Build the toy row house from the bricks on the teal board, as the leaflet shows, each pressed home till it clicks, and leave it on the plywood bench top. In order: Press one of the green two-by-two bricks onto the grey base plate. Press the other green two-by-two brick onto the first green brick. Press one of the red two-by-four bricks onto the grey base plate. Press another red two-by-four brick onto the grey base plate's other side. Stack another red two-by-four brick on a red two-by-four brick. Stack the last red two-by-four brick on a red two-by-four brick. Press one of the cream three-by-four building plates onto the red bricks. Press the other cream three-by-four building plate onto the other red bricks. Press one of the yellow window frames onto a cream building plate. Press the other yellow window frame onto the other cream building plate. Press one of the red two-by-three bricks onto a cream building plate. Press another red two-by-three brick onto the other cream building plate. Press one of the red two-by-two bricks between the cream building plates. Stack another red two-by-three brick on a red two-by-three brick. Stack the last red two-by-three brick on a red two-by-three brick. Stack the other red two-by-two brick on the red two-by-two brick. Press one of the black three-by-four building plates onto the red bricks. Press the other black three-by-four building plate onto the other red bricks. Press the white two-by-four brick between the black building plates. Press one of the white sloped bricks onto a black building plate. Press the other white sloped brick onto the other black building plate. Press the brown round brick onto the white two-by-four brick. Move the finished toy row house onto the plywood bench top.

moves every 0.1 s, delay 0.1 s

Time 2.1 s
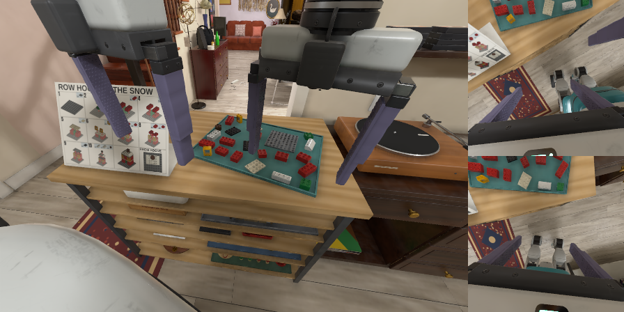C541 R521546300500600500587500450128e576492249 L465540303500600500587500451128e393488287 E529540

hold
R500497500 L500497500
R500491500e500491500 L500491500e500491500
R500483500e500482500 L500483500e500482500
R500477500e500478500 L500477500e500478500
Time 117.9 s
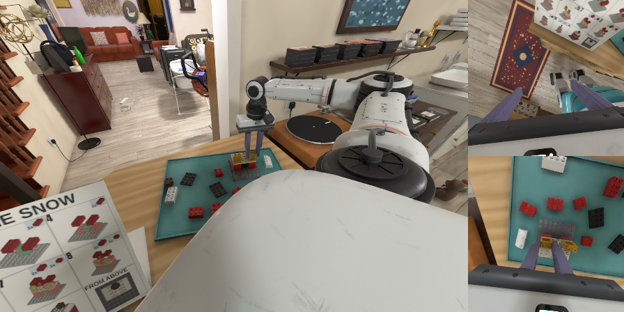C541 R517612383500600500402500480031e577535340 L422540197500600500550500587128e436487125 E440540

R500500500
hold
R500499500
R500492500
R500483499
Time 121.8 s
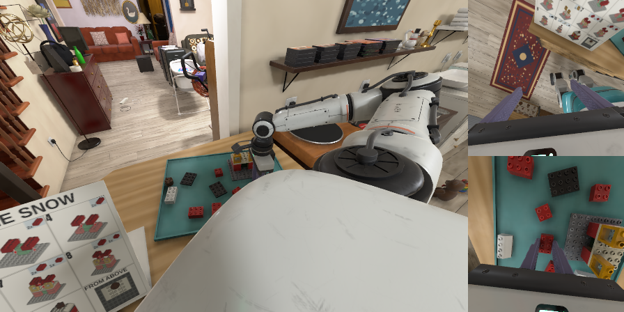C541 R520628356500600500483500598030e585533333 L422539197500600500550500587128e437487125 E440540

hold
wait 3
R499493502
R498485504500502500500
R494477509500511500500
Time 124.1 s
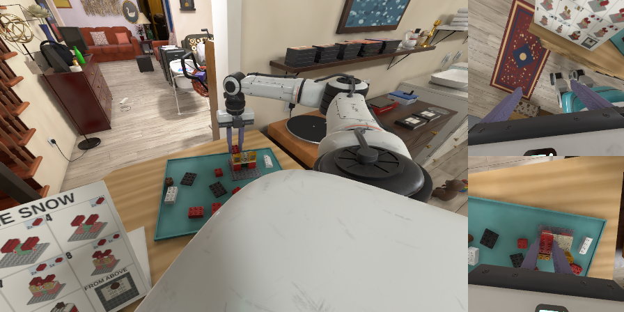C541 R499612389500600500598500520030e562539348 L422539197500600500550500587128e437487125 E440540

R500505500
R500503500
hold
hold
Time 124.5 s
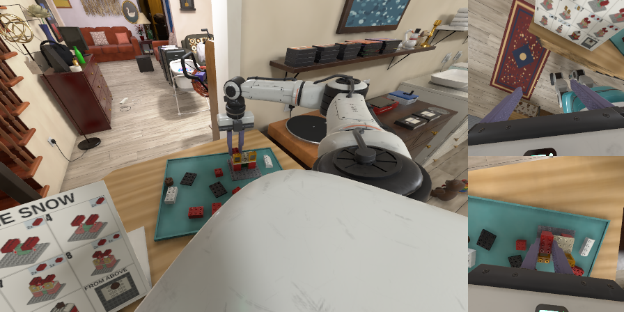C541 R499614389500600500598500520030e562539348 L422539197500600500550500587128e437487125 E440540

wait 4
R501501497
R501501495500501501500
R501502497
R501502499
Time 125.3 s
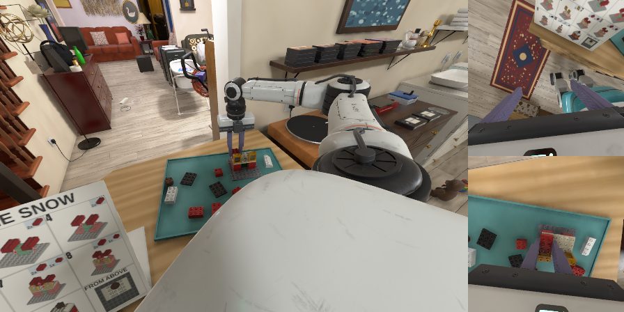C541 R500614387499600500598501519030e564539348 L422539197500600500550500587128e436487125 E440540

R500503500
R500504500
R500506500
R500510500
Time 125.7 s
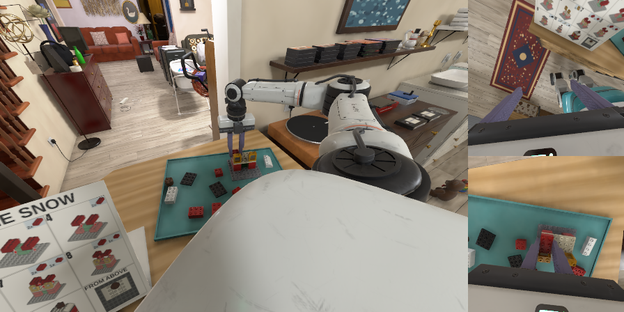C541 R500615388499600500598501519030e564539348 L422539197500600500550500587128e436487125 E440540

R500512500
R500512500499500500500
R500511500499500499500
R500511500500500498500
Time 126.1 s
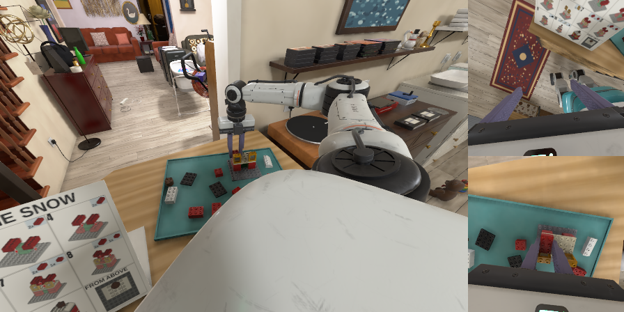C541 R499616388500600500598500519030e563539349 L422540197500600500550500587128e436487125 E440540

R500511500500500499500
R500510500500500500500
R500506500
R500501500
R500498500
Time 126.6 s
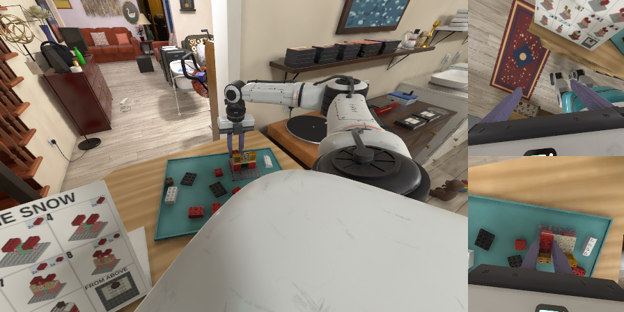C541 R500616388500600500598500519030e563539348 L422539197500600500550500587128e436487125 E440540

R500496500
hold
hold
hold
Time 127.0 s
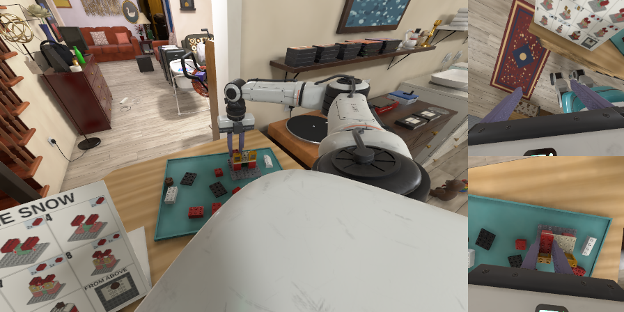C541 R500615387500600500598500519030e563539348 L422539197500600500550500587128e437487125 E440540

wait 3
R500501500
R500502500500500500510
R500502500500500500506
hold
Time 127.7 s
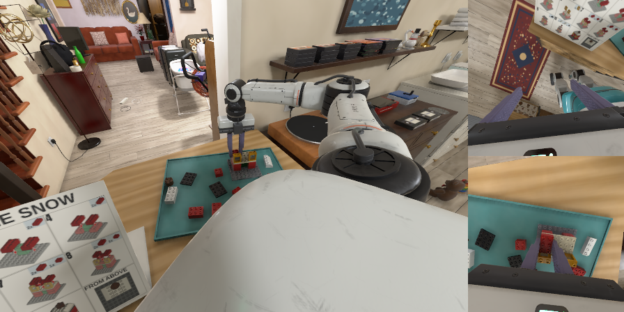C541 R500615387500600500598500519030e563539348 L422539197500600500550500587128e437487125 E440540

hold
hold
hold
R500499500
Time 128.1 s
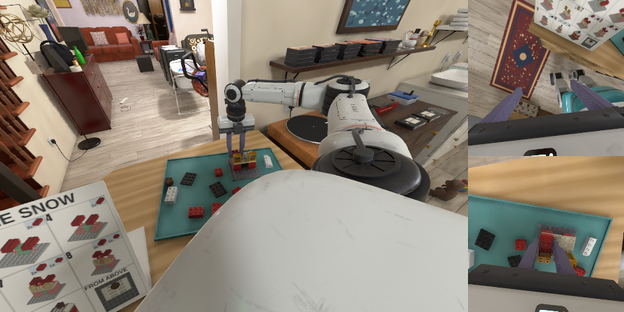C541 R500615387500600500598500519036e563539348 L422539197500600500550500587128e437487125 E440540

R500492500
R500483499
R504475497500499500500
R510473494500497500504
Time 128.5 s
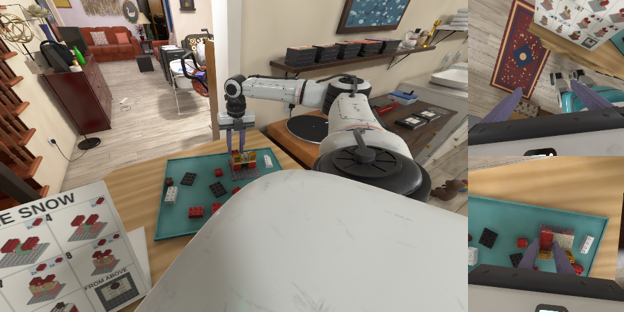C541 R500609387500600500598500520036e565538347 L422539197500600500550500587128e437487125 E440540

R523482488500488500500
R535494481500477500500
R541502478500468500500
R542506478499462499500e536489473
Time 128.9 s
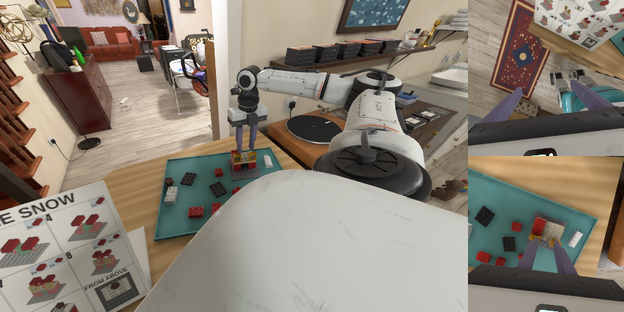C541 R514604380499600501587500549040e578533339 L422539197500600500550500587128e436487125 E440540

R540513478499458499500e531490473
R538520479499457500500e527490473
R535526481500460500500e522490475
R531528484500464500500e516493480
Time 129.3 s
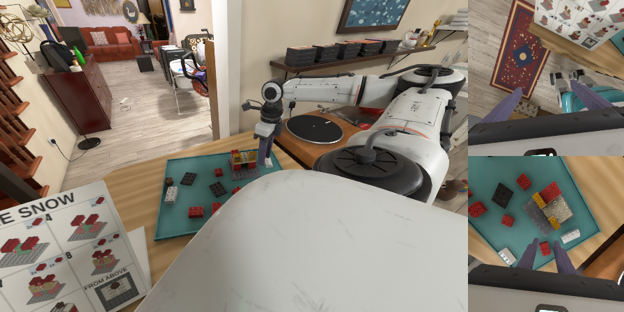C541 R530612371500600500542500591040e590528327 L422539197500600500550500587128e437487125 E440540

R523523488500472499500e511496486
R514516493500482500500
R506511496500491500500
R502507499
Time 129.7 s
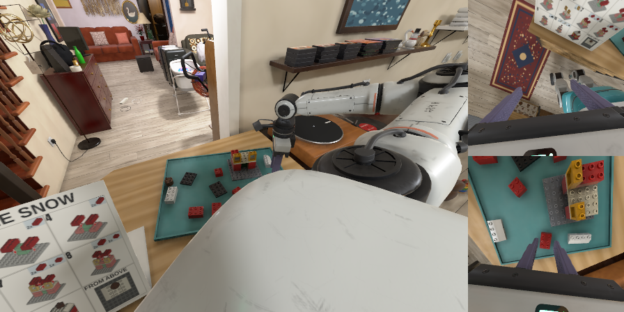C541 R537620367500600500512500599040e593527323 L422539197500600500550500587128e437487125 E440540

hold
hold
R501500500
hold
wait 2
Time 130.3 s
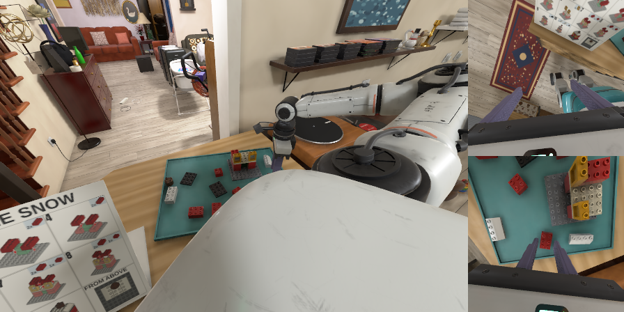C541 R538621367500600500512500599040e593527323 L422539197500600500550500587128e437487125 E440540

R500504500
R501508500
R501513500
R501516500
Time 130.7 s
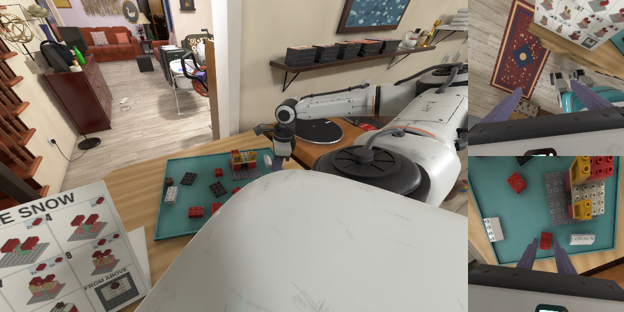C541 R538625367500600500513500599040e593527324 L422539197500600500550500587128e437487125 E440540

R500512500
R500506500
R500503500
hold
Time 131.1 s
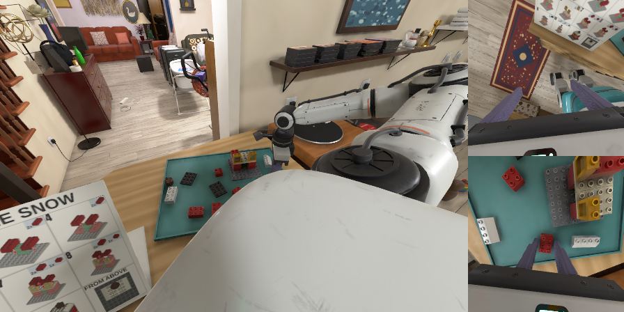C541 R538628367500600500512500599040e592528325 L422539197500600500550500587128e437487125 E440540

hold
R500500500500500500480
hold
hold
hold
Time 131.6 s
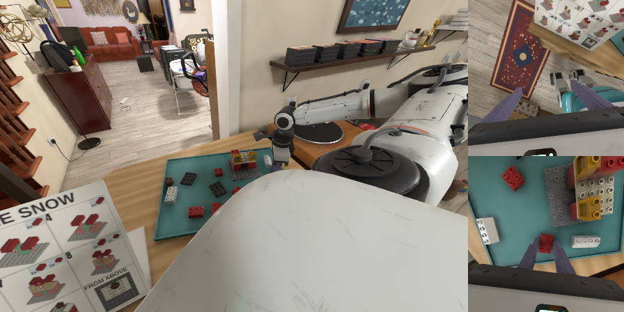C541 R538628367500600500512500599030e592528325 L422539197500600500550500587128e437487125 E440540

hold
hold
R499492500
R498484502500502500500
R494476506500509500500
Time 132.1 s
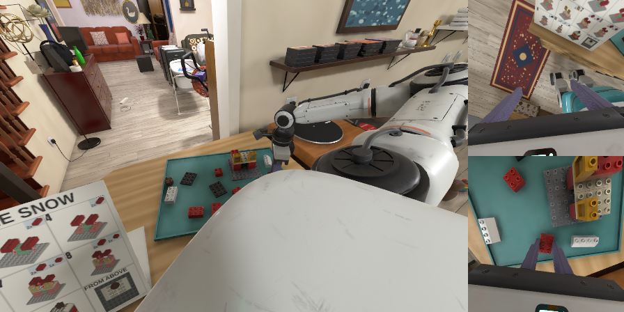C541 R538625367500600500514500599030e592527325 L422539197500600500550500587128e437487125 E440540

R490469511499518500500
R486465515499528500500e494505508
R484464517500535500500e493507510
R482465519500540500500e489507514
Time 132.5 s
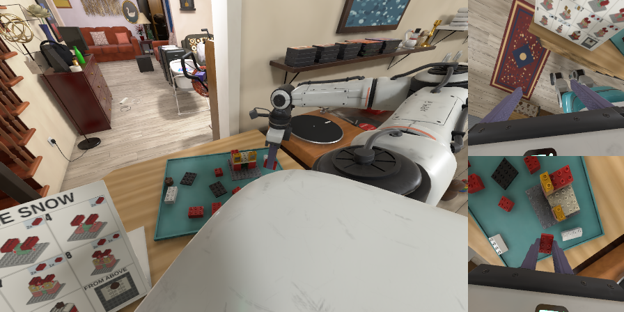C541 R532610373500600500551500586030e590529327 L422539197500600500550500587128e437487125 E440540

R480468521500542500500
R477478525500541499500
R473488530500538499500
R472500530500531500500
